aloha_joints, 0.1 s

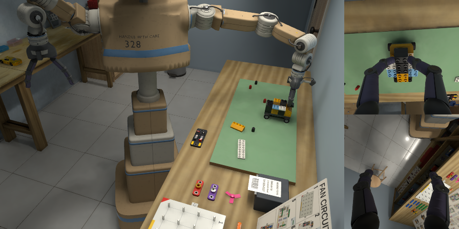R joints -37 147 45 86 -84 42 37, 403 -369 403, 0 0 -100, 0 100 0, 126, tips 0 -74 146, 0 74 147. L joints 65 80 -78 50 -77 5 -150, 243 693 122, 0 -1 -100, 87 -50 0, 25, tips 0 20 145, 0 -21 146. Torso joints 585. Base. Camera 1369 -84 892, -81 13 -57, 16 99 0
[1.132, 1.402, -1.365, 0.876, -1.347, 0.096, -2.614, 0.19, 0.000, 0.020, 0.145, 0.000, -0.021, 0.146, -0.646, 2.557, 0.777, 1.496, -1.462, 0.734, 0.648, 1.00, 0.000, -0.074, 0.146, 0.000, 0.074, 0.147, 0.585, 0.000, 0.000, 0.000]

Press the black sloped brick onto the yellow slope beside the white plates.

[1.127, 1.399, -1.366, 0.873, -1.339, 0.099, -2.613, 0.08, 0.000, -0.008, 0.131, 0.000, 0.021, 0.122, -0.646, 2.557, 0.777, 1.496, -1.462, 0.734, 0.648, 1.00, 0.000, -0.074, 0.146, 0.000, 0.074, 0.147, 0.585, 0.000, 0.000, 0.000]
